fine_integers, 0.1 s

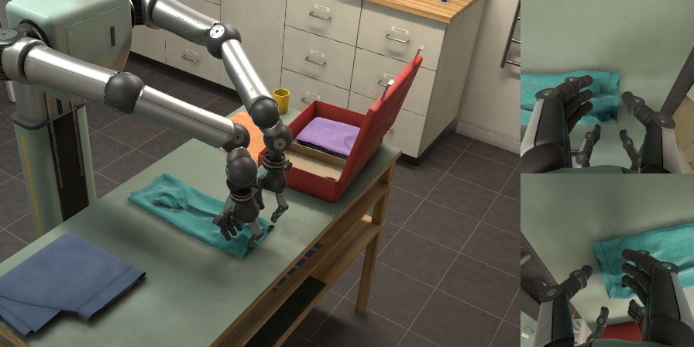R 691 -54 57, -4 11 -99, -100 8 5, 43, tips 0 -31 146, 23 30 147, 0 30 147, -23 30 147. L 684 66 60, -2 -12 -99, 100 -7 -1, 43, tips 0 31 145, 23 -30 147, 0 -30 146, -23 -30 147. Base. Camera 1437 -1135 1190, -44 69 -58, 82 57 5
69079,-5356,5668,-20908,22703,1681,4328,0,-3146,14553,2303,2969,14661,0,2952,14696,-2303,2968,14670,68357,6579,6028,22390,20912,-1550,4312,0,3115,14522,2303,-2962,14664,0,-2967,14646,-2303,-2963,14665,0,0,0

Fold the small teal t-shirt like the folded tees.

69168,-5214,5464,-21571,22120,1713,4347,0,-3117,14549,2303,2929,14655,0,2963,14690,-2303,2941,14662,69154,6066,5766,21940,21490,-1667,4338,0,3077,14521,2303,-2981,14661,0,-2986,14644,-2303,-2983,14663,0,-1,0
